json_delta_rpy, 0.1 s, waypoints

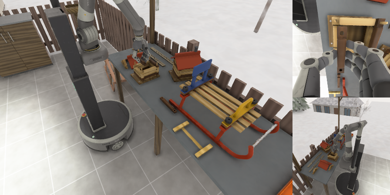R 384 -192 196, 3 -2 -100, 100 -3 3, 17, tips 0 -21 176, 30 19 178, 0 19 178, -30 20 178. Base. Camera -172 -1186 867, 37 62 -69, 85 -53 -2

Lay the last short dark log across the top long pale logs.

{"arm": {"position": {"x": -16.2, "y": 22.1, "z": -0.3}, "rotation": {"roll": 0.4, "pitch": 0.2, "yaw": 0.0}, "grip": 0.02, "thumb": {"thumb_x": 0.0, "thumb_y": 21.3, "thumb_z": -9.2}, "index": {"index_x": 0.0, "index_y": -12.2, "index_z": -4.3}, "middle": {"middle_x": 0.0, "middle_y": -12.4, "middle_z": -4.5}, "ring": {"ring_x": 0.0, "ring_y": -10.3, "ring_z": -3.9}}}
